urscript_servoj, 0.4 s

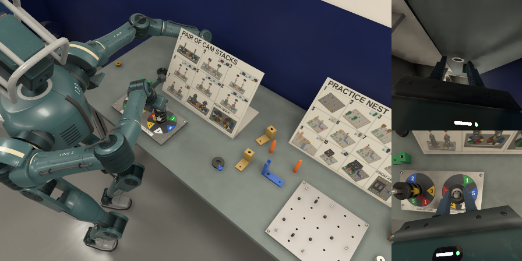R joints 106 -9 -100 95 -89 54 32, 331 217 112, 11 42 -90, 96 -27 0, 29. L joints 81 70 -103 54 148 -56 98, 546 520 21, 52 -48 -71, 67 74 0, 47. Torso joints 329. Base. Camera 638 -532 1038, -12 58 -81, 98 20 0
servoj([1.8486, -0.1514, -1.7444, 1.6612, -1.5495, 0.9377, 0.5590]) # right
rq_move(188) # right
servoj([1.4207, 1.2264, -1.7926, 0.9444, 2.5755, -0.9754, 1.7130]) # left
rq_move(146) # left
set_torso([0.329])
set_base([0.000, 0.000, 0.0000])

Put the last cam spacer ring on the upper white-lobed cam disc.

servoj([1.8457, -0.1523, -1.7482, 1.6624, -1.5545, 0.9346, 0.5619]) # right
rq_move(158) # right
servoj([1.4174, 1.2237, -1.7937, 0.9408, 2.5803, -0.9738, 1.7078]) # left
rq_move(213) # left
set_torso([0.327])
set_base([0.000, 0.000, 0.0003])
